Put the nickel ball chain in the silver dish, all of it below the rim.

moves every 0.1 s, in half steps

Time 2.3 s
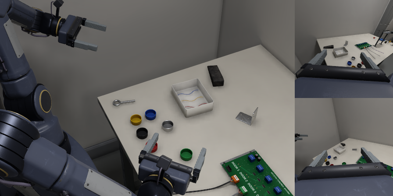C544 R515687406537514592592504462110e438624356 L457692525596522484484495401110e390624480

L500500500500500500497
L507502499501496501500
L517506497500488503490
L530512493500478506500
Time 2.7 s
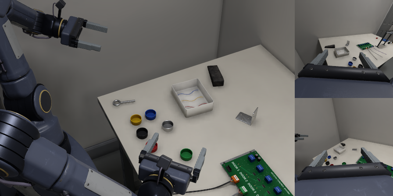C544 R515687406537514592592504462110e438624356 L459694525597524490491495401100e390624479

L544520490499470510489
L555526487500468514500
L564532487499468518490
L566534487496470524500
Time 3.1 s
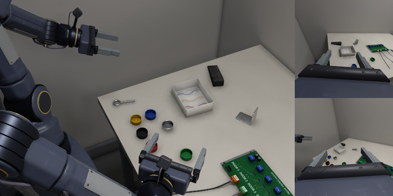C544 R515687406537514592592504462110e438624356 L470699523594533509512495401081e387623471

L569536487494474528492
L568534486493478530500
L565532486490480530493
L551524489492484525500
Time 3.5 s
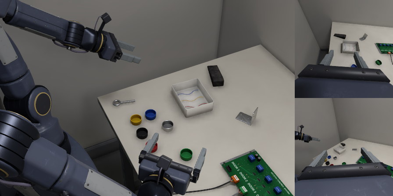C544 R515687406537514592592504462110e438624356 L487707519580556523531494405066e386624477

L534516491493488518500
R499498499 L523506500497490508500
L520504500497494508500
L517510494494496511500
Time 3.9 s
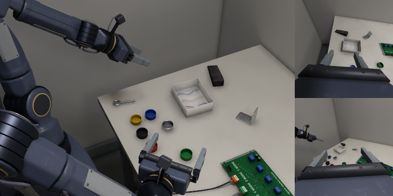C544 R515687406537514592592504462110e438624356 L492710519573563526538494408066e389625485

Re501500499 L517510491494496511494e516506527
L525512494490490516500e521516530
L537520491486484523489
L542518491485482527500
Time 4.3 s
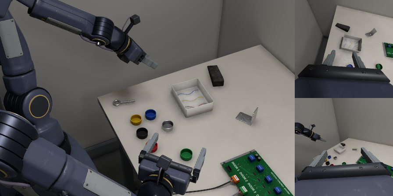C544 R515687406537514592592504462110e437624356 L499713517560575526547492412055e396627493

L542520491486482528495
L541518493483482528500
L537518494482480527495
L535516493480480526500
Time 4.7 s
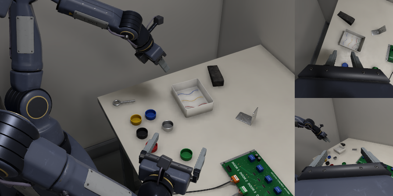C544 R515687406537514592592505462110e437624356 L508718516539589522561493421045e411633505

L534516491480480526496
L531516491482480524500
L533516493480480526495
L531516494479482524500
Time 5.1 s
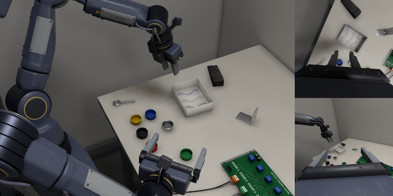C544 R515687406537514592592505462110e437624356 L515721514518598512574494433036e428640512

L531516494477482523496
L531514494477482523500
L533514493477480523495
L533516493476482521500
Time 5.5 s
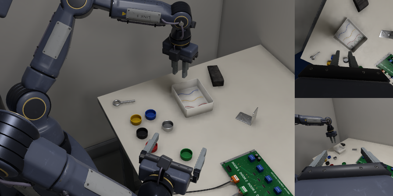C544 R515687406537514592592505462110e437624356 L523725513500600495583497445027e444651514

L533516493473484518496
L531518494472484520500
L530520493473484518500
L530532493480488514500
